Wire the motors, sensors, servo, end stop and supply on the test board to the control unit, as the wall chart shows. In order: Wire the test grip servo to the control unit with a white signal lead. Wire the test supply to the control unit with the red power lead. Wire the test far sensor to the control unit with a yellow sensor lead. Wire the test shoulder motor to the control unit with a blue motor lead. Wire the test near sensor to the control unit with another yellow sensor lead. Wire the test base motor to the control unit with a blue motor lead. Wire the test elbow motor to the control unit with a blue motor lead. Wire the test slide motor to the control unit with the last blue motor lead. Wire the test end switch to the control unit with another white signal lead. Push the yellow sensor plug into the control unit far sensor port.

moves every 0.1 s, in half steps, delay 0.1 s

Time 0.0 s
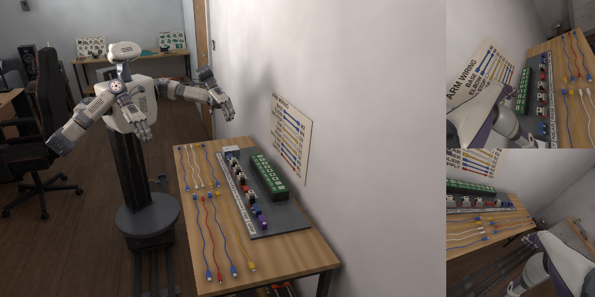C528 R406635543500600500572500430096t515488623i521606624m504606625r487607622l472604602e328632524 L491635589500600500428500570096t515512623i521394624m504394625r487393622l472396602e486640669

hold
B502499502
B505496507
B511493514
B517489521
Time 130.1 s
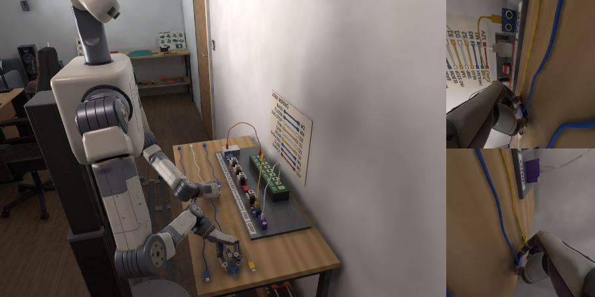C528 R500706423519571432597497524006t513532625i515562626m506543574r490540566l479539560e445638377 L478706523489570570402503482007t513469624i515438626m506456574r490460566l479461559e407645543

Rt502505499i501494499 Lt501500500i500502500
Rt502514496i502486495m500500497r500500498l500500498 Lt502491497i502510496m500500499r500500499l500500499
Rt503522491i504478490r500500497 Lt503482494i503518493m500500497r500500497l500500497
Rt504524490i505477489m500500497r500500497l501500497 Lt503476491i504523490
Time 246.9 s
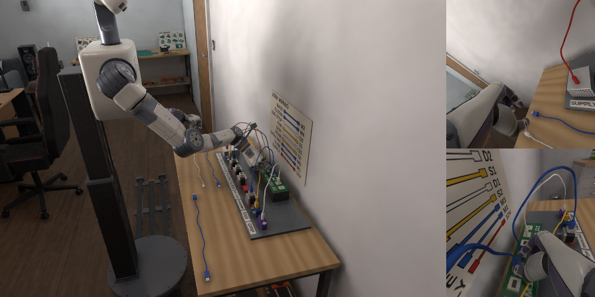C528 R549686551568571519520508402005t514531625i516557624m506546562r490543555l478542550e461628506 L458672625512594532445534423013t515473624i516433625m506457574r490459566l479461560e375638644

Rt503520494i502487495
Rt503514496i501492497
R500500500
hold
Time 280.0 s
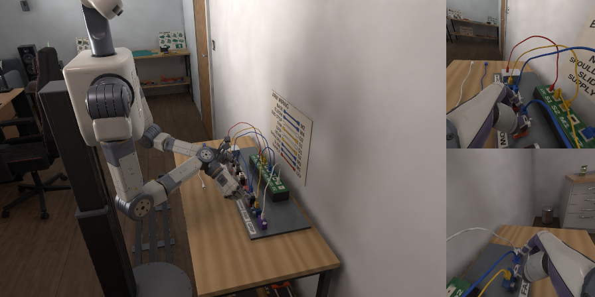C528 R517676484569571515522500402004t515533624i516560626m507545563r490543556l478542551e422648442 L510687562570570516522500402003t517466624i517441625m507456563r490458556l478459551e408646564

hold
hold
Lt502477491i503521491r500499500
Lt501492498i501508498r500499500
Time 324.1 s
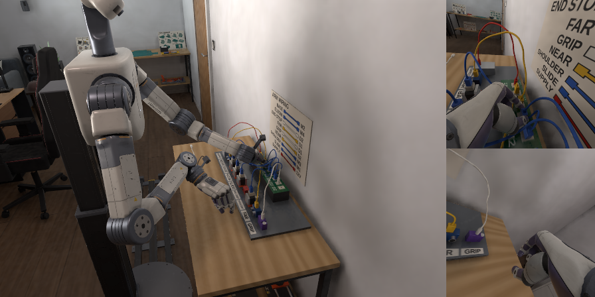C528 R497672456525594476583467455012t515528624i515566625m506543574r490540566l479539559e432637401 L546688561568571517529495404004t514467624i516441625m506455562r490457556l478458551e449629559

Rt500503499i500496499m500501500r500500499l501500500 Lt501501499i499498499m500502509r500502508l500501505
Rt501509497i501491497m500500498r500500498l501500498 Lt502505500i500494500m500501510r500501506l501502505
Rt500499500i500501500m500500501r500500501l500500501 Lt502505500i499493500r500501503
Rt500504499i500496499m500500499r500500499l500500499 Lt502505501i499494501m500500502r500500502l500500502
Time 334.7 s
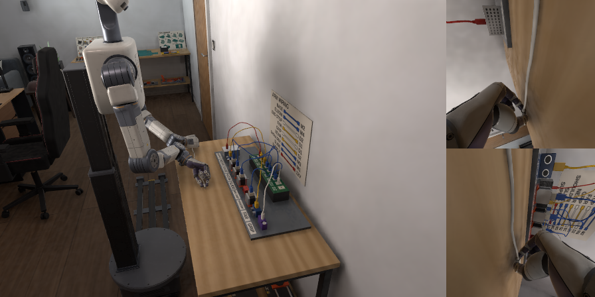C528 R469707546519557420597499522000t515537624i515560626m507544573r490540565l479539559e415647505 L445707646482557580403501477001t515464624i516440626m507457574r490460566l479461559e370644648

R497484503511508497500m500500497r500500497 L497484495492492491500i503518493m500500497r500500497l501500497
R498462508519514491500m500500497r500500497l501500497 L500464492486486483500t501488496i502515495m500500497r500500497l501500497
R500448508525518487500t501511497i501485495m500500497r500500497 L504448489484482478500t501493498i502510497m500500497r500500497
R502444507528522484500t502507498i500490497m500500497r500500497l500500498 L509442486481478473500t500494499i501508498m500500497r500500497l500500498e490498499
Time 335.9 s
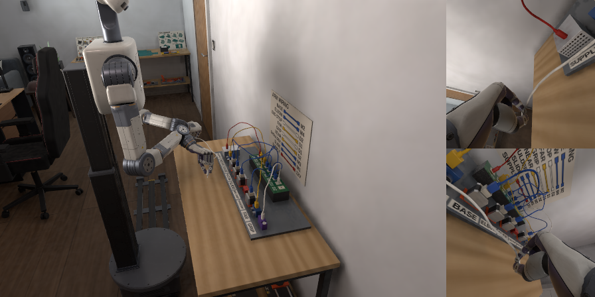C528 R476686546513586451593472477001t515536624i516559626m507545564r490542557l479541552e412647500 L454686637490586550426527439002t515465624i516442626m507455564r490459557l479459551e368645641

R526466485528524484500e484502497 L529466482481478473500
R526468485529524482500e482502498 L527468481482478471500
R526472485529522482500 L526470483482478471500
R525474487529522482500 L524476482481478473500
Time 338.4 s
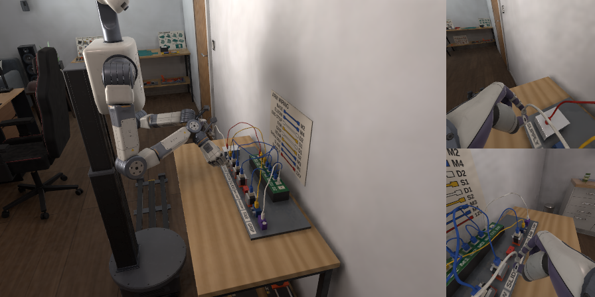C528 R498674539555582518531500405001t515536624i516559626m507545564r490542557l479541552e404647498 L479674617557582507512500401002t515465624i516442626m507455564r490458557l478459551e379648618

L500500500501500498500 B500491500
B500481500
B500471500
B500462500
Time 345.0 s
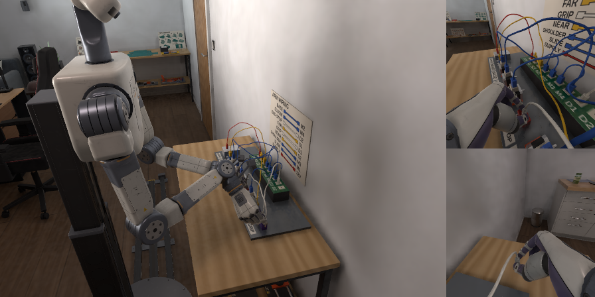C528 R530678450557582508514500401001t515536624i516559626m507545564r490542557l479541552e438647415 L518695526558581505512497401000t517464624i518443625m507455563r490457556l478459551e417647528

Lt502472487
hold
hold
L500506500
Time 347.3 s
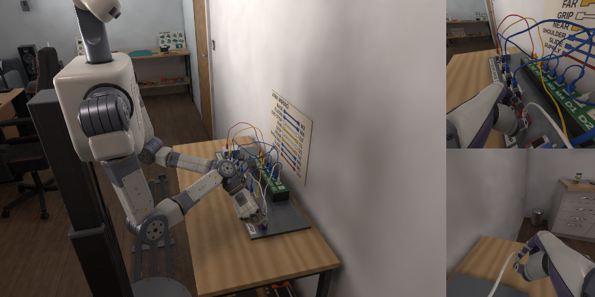C528 R530678450557582508514500401001t515536624i516559626m507545564r490542557l479541552e438647415 L517693526558582505512497401009t515471624i515436626m506456571r490459563l479461556e416647528

R500500500 L471466499m500500502r500500502l500501502
L459450504505506506500m500500502r500501503l501501502
L446442511510514514500
L447452517515520519500
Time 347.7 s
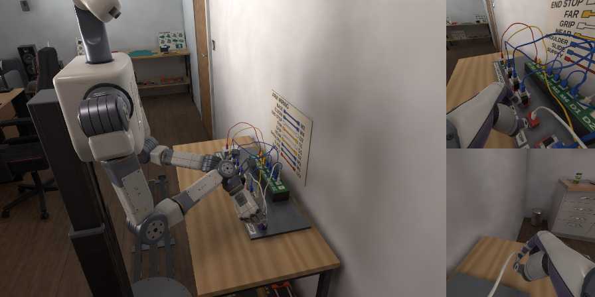C528 R530678450557582508514500401001t515536624i516559626m507545564r490542557l479541552e438647415 L510686526556583505510499400009t515471624i515436626m506457574r490460566l479461559e410647531

L453468523518522522500
L458480527520524525500l500500501e482494551
L462484528519526527500
L463486526519526527500
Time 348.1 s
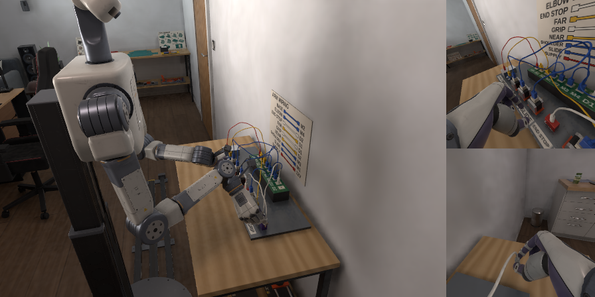C528 R530678450557582508514500401001t515536624i516559626m507545564r490542557l479541552e439647415 L499679531543590507493511401009t515471624i515436626m506457574r490460566l479461560e404647539

L463484526518526524500
L461484526518524524500
L461486526520524525500
L461486526519524527500
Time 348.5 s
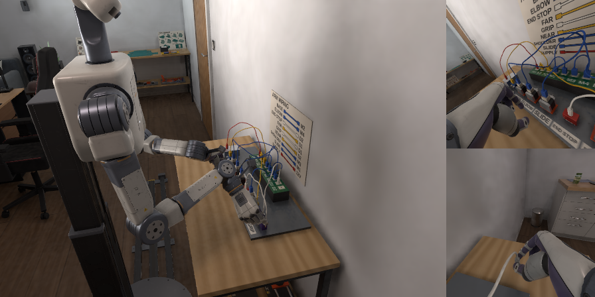C528 R530678450557582508514500401001t515536624i516559626m507545564r490542557l479541552e439647415 L491676536529595513473520406009t515471624i515436626m506457574r490460566l479461560e401645549

L463486526519526527500
L463486526518526524500
L463486524518524524500e489478549
L464488522518522524500e492478546
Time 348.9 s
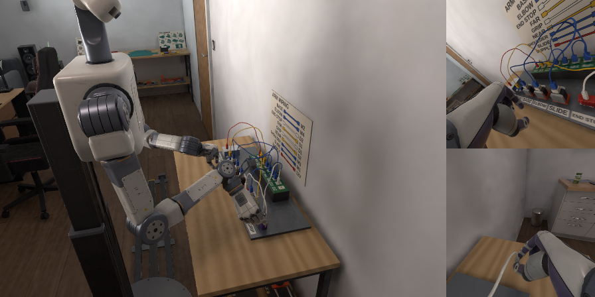C528 R530678450557582508514500401001t515536624i516559626m507545564r490542557l479541552e439647415 L483674541515597521453525415009t515471624i515436626m506457574r490460566l479461560e397642558

L469488520516520522500e494482540
L477492514510516514500
L484494510506510508500
L492498506503504505500
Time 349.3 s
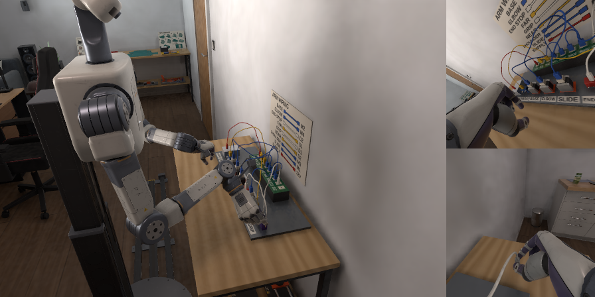C528 R530678450557582508514500401001t515536624i516559626m507545564r490542557l479541552e438647415 L477672545506596529440526425009t515471624i515436626m506457574r490460566l479461560e396638566

hold
hold
hold
B500505500
B500517500
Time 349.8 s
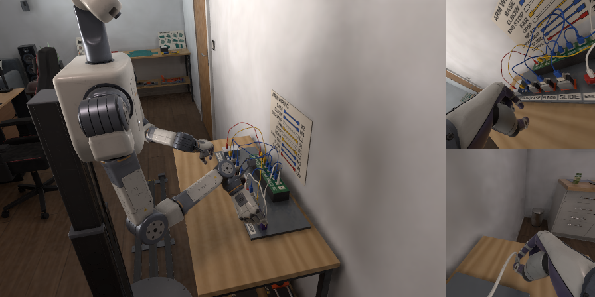C528 R530678450557582508514500401001t515536624i516559626m507545564r490542557l479541552e439647415 L476672546504595529439526425009t515471624i515436626m506457574r490460566l479461560e395637567

B500532500
B500541500
B500540500
B500528500
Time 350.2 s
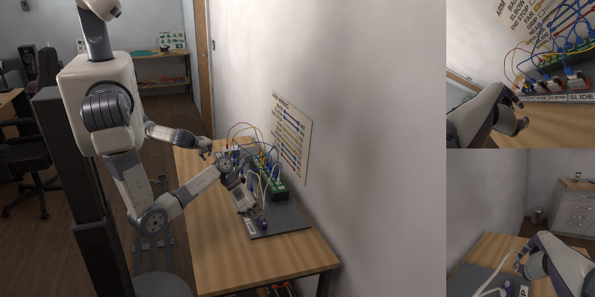C528 R527678460557582508514500401001t515536624i516559626m507545564r490542557l479541552e436647426 L474671556504595530439526425009t515471624i515436626m506457574r490460566l479461560e393637578

hold
hold
hold
L502498494502500501500
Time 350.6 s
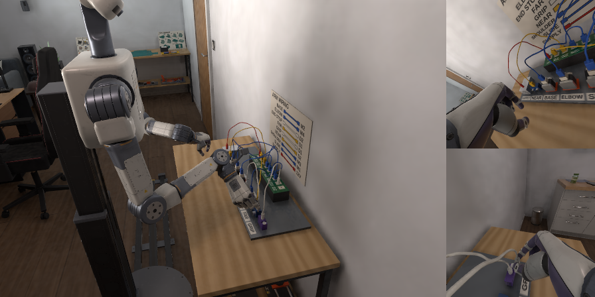C528 R526678469557582507514499401001t515536624i516559626m507545564r490542557l479541552e434647434 L472672565505596529439526425009t515471624i515436626m506457574r490460566l479461560e391637585

L500502508
hold
hold
hold
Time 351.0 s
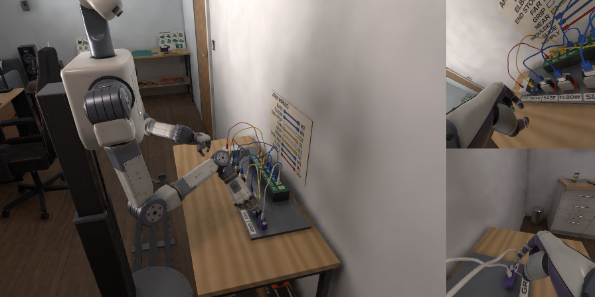C528 R526678468557582508514499401001t515536624i516559626m507545564r490542557l479541552e434647433 L472672564504595530439526425009t515471624i515436626m506457574r490460566l479461560e391638585

hold
hold
hold
R498484508
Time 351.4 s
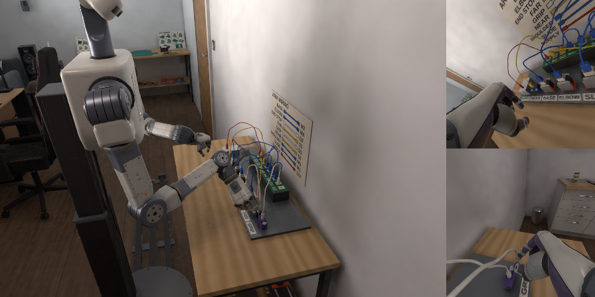C528 R526678467557582508514500401001t515536624i516559626m507545564r490542557l479541552e434647433 L472671563504595530439526426009t515471624i515436626m506457574r490460566l479461560e391638585

R494464513500498500500
R489434522500496500500
R484410531500494500500
R482396536500494500500e521496525
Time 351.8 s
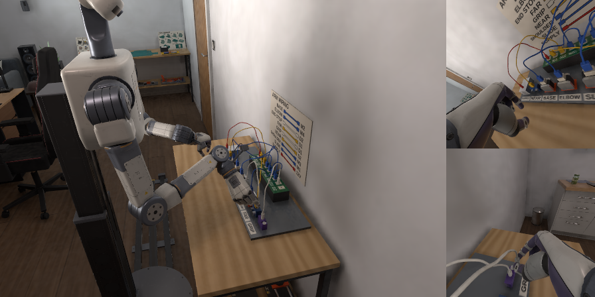C528 R525671470557582509515500401001t515536624i516559626m507545564r490542557l479541552e435647435 L472671564504595530439526425009t515471624i515436626m506457574r490460566l479461560e391638585

R484394539500494500500t501510497i502488496r500501499l500501500e531494528
R488394538500492500500t501512496i502487495m500500499e538490533
R496398539500488500500t502514496i503485495e541488536
R514408536500478500500t502516495i503484494e549484526
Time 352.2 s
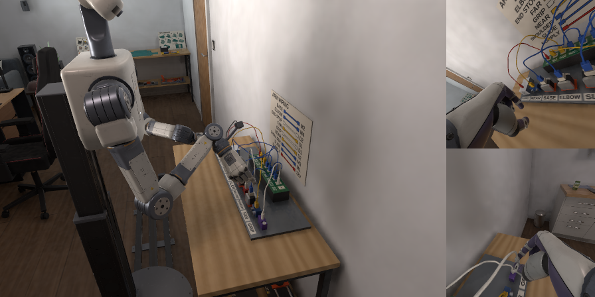C528 R521651477556582511520500402001t515536624i516558626m507545564r490542556l478542551e440646440 L472672564504595530439526425009t515471624i515436626m506457574r490460566l479461560e391638585

R534428533500470500500t502518494i503482493e553484512
R553456525500464500500t501512496i501487495l500500499
R564482518500462500500t501508498i501491497
R567496512500460500500t501510497i502489497
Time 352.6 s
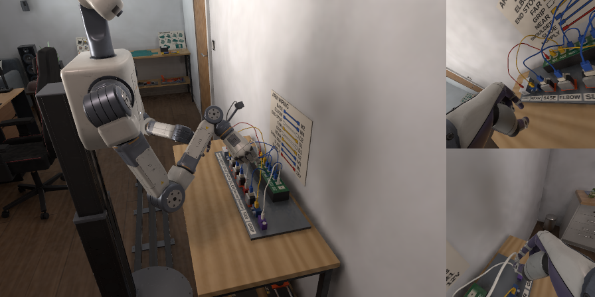C528 R527636484553582521537500407000t515536624i516558626m507545563r490543556l478542551e449643443 L472672564504595530439526425009t515471624i515436626m506457574r490460566l479461560e391638585

R567500512500460500500t501513496i502487496
R566500518500460500500t502515495i503486495e543484461
R563500528501460498500t502517494i503484494e560474449
R558500541503460499500t502518494i503483493e572462445
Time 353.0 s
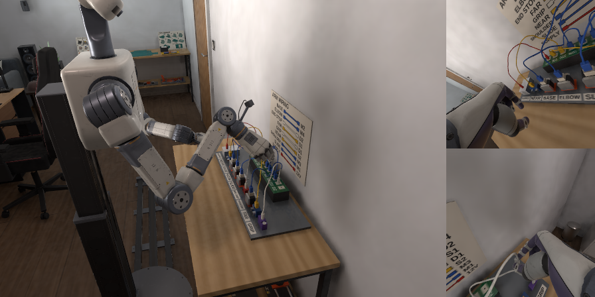C528 R539635488545582534561500421001t515536625i516558626m507545563r490543556l478542551e457641438 L472671564504595530439526425009t515471624i515436626m506457574r490460566l479461560e391638585

R555500553502460501500t502519493i502482492e573454454
R550500568502460501500i502482493e569452473
R545504577500460500500t503518493e555462498
R542514582500460500500e542470513
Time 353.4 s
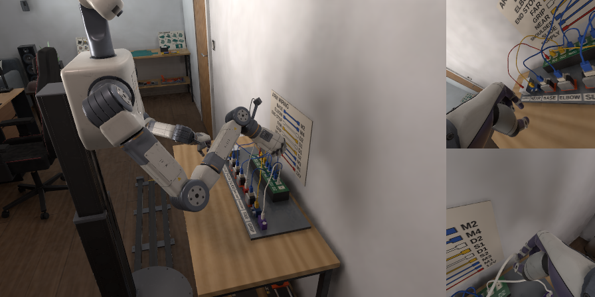C528 R550635499534582545580500440000t515536625i516558626m507545563r490543556l478542551e471632430 L472671564504595530439526426009t515471624i515436626m506457574r490460566l479461560e391637585

R538528579502462501500e542466507
R531552562502470501500e529476501
R522574538502482501500e506494500
R509586519502490501500
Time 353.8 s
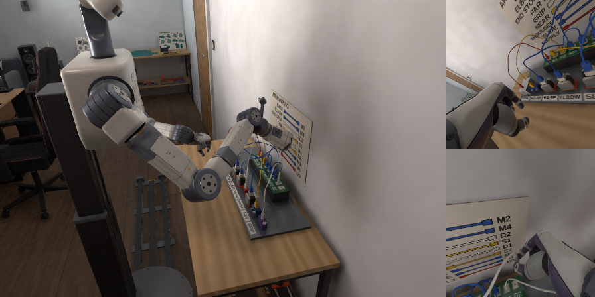C528 R557640514522582552592500461000t515536624i517558626m507545563r490543556l478542551e479626432 L472672564504595530439526425009t515471624i515436626m506457574r490460566l479461560e391638585

R502586507
R497586501
R498582499
R499578497t502513496i501487495
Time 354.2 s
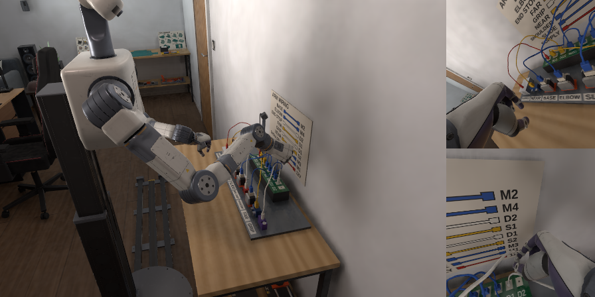C528 R558656517519582554594500466000t515536624i517558626m507545563r490543556l478542551e476629433 L472671564504595530439526425009t515471624i515436626m506457574r490460566l479461560e391638585

R499572497t501508498i501490497e487510502
R497568497l501500501
R499560497
R498552499m500500501
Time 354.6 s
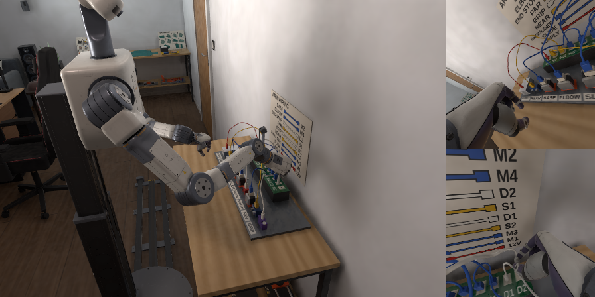C528 R558671516519582554594500465001t515535625i516558626m507545563r490543556l478542551e473631434 L472671564504595530439526425009t515471624i515436626m506457574r490460566l479461560e391638585

R497542501
R498530499
R498518499
R500508500
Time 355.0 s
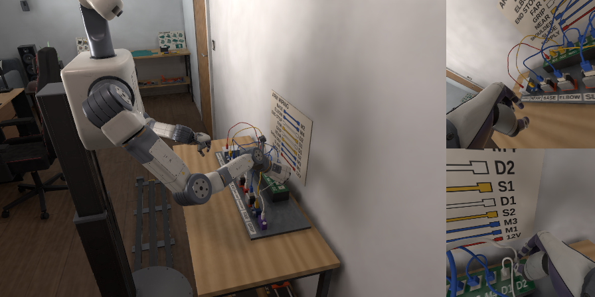C528 R558680516519582554594500466001t515535625i516558626m507545564r490543556l478542551e471633435 L472671564504595530439526425009t515471624i515436626m506457574r490460566l479461560e391638585

hold
hold
hold
R501504498503498499500
R499508496504498499500
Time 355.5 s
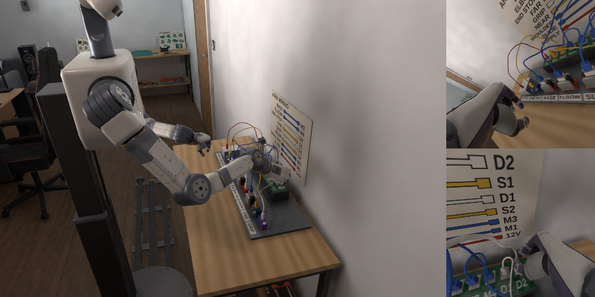C528 R558681516520582554594500465001t515535625i516558626m507545564r490543556l478542551e470633436 L472671564504595530439526425009t515471624i515436626m506457574r490460566l479461560e391638585

R500512494504500499500
R499510496
R501510498
R500508500
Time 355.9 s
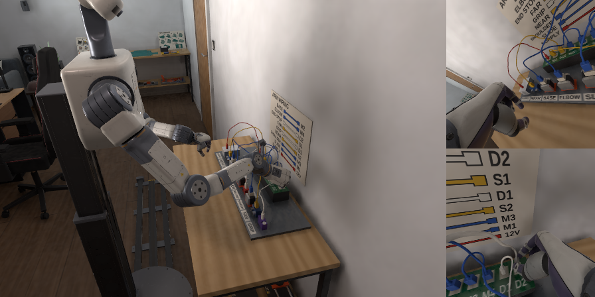C528 R558683515520581556594501466001t515535625i516558626m507545564r490543556l478542551e470633435 L472671564504595530439526425009t515471624i515436626m506457574r490460566l479461560e391638585

R500508500
R500506500
R500506500
R500506500
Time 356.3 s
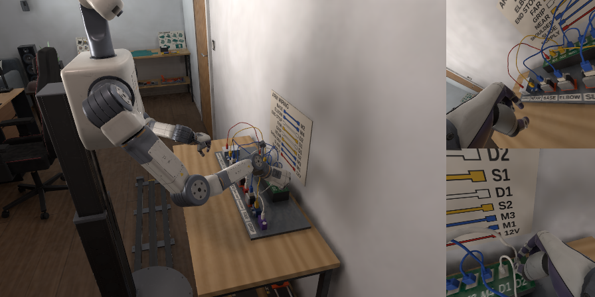C528 R558684515520581556594501466001t515535625i516558626m507545564r490543556l478542551e469634435 L472671564504595530439526425009t515471624i515436626m506457574r490460566l479461560e391638585

hold
hold
hold
hold
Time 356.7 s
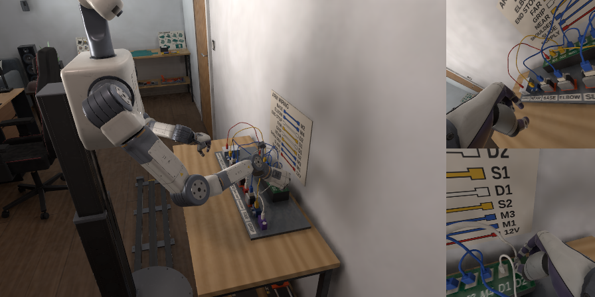C528 R558685515520581556594501466001t515535625i516558626m507545564r490543556l478542551e469634436 L472671564504595530439526425009t515471624i515436626m506457574r490460566l479461560e391638585

hold
hold
R500508500t501514496i502486495
R500516500t501516495i502484494
R498520499m500500499
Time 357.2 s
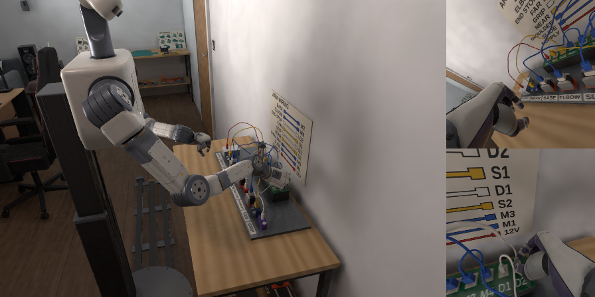C528 R558685515520580556594501466001t516536625i517558626m507545564r490543556l478542551e469634436 L472671564504595530439526425009t515471624i515436626m506457574r490460566l479461560e391638585

R498522499t501519493i503480492
R498520499t501522491i504478490
R498520499t501525490i504475489
R499522497t502527488i505472487
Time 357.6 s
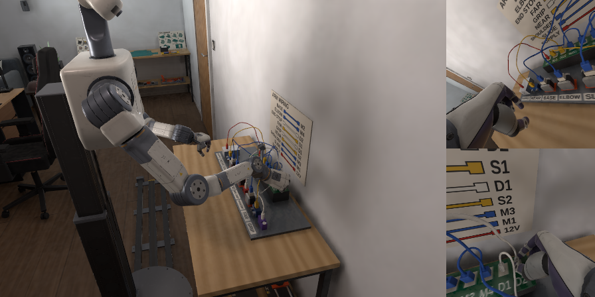C528 R557687515520580556594500466000t516536625i516558626m507545563r490543556l478542551e469634437 L472671564504595530439526425009t515471624i515436626m506457574r490460566l479461560e391637585

R499524497t502530487i505470485
Rt502531485i505468483
hold
Ri506469484
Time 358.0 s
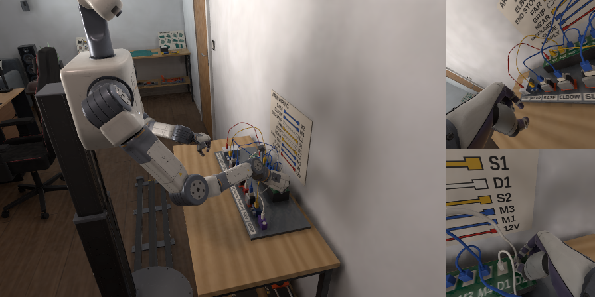C528 R557688515520580557594500466000t516537624i516557626m507545563r490543556l478542551e468634437 L472671564504595530439526425009t515471624i515436626m506457574r490460566l479461560e391638585

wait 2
R500506500
R502496501e506496494
R502494501
hold
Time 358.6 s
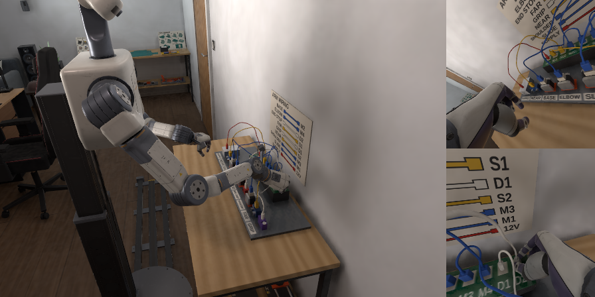C528 R557688515520580556594500466000t515537624i516557626m507545563r490543556l478542551e469634437 L472671564504595530439526425009t515471624i515436626m506457574r490460566l479461560e391638585

Rt502524490i505475488r500501499l500500499
Rt502519493i504479491
Rt502522491i504476489
Rt501512496i502488496
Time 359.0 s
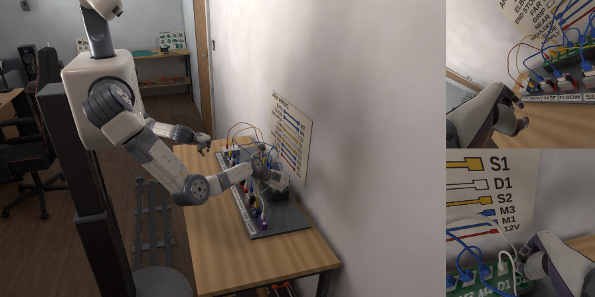C528 R557688515520581556594501466000t515536624i516558626m507545563r490543556l478542550e469634436 L472671564504595530439526425009t515471624i515436626m506457574r490460566l479461560e391638585

Rt500501500i499500500r500499500l500500501
Rt500498500i499502500
Rt500497500i499504500
Rt501494499i499506499m500500502r500499502l501499502
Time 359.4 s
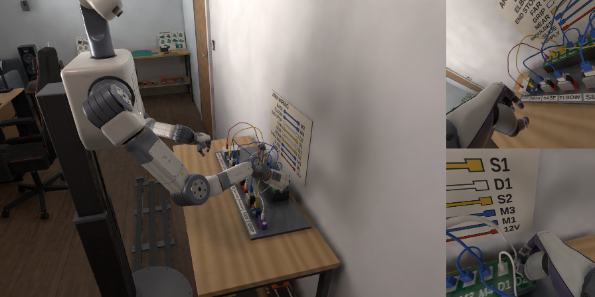C528 R557687515520581556594501466003t514534625i516559626m507545563r490543556l478542551e469634436 L472671564504595530439526425009t515471624i515436626m506457574r490460566l479461560e391638585

Ri499505499m500497504r500499504l500499503
Rt501497500i500502500m500499507r500497505l501498505
Rm499500504r500499506l500499503
R497500495i500499500m499500503l501498503 L500500500500502500500
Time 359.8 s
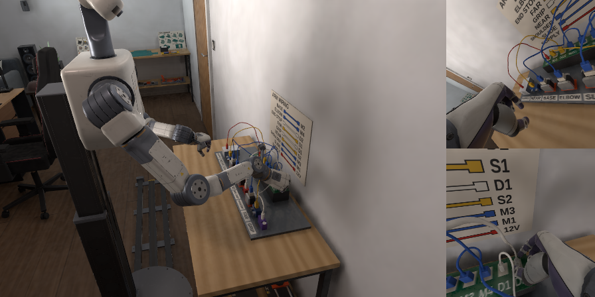C528 R558687515520580556594501466010t515529624i515565625m507543567r490541560l478540554e469634436 L472671564504595530439526425009t515471624i515436626m506457574r490460566l479461560e391638585

R494496486t500501500m500500502r500501503l501499503 L500500500500504500500
R490484478m500500502r500500502 L500498500501508503500
R486472477m500500502r500500502 L500496500501512504500
R479450475497500501500m500500502l500500501 L502496501502518507500
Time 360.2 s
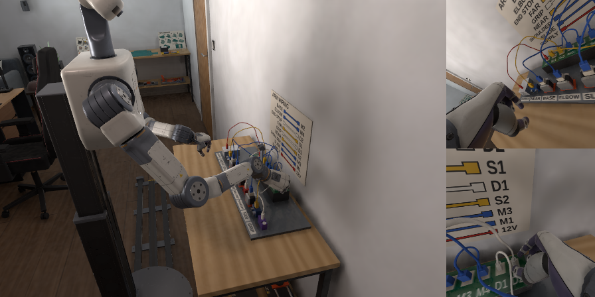C528 R556686513520581556594501466009t515530624i515564626m506543570r490541565l479539558e468634433 L472671564505595530436526427009t515471624i515436626m506457574r490460566l479461560e391637586

R463430470496500501500m500500502 L502496501502522507500
R447414461496500501500m500500502e486498431 L501494503502524507500
R438410458e483496426 L500494500500524506500
R432412456m500501502e482496430 L500494500502524507500
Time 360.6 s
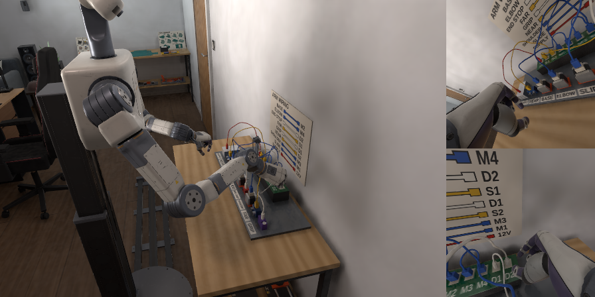C528 R550673507520582554594500465009t515530624i515564626m506543573r490541566l479539559e466635423 L473670564504595530426524437009t515471624i515436626m506457574r490460566l479461560e391634590

R430414457e478496437 L502496501502524507500
R430416457e480492442 L504496501502524507500
R431414458 L501496503502524507500
R430416457498496499500 L501494503502526507500
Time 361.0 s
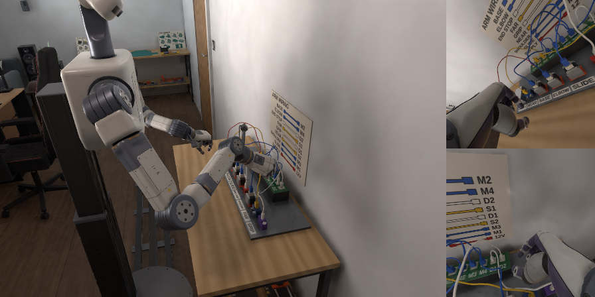C528 R536656498520582554594500465009t515530624i515564626m507544574r490541566l479539559e462634410 L473669564505595531416521451009t515471624i515436626m506457574r490460566l479461560e390630596

R428418455492490500500 L502494501502524507500
R437434460486482498500 L502494501502524507500
R453458469480474496500e512464449 L502494501500524506500
R467480477476470495500e517462453 L503494503502524507500
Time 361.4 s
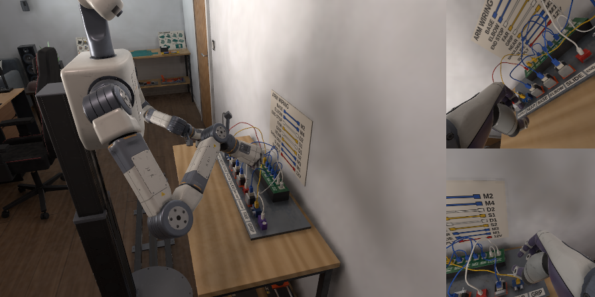C528 R522640489518584551596497471009t515530624i515564626m507544575r490541566l479539559e460631399 L473668564506595532408517466009t515471624i515436626m506457574r490460566l479461560e390626601

R476492484476468497500 L503496503501524509500
R481500488476466497500 L502496501501524509500
R483502488476466495500 L502494501500524506500
R483504486475468494500 L502494501500526506500
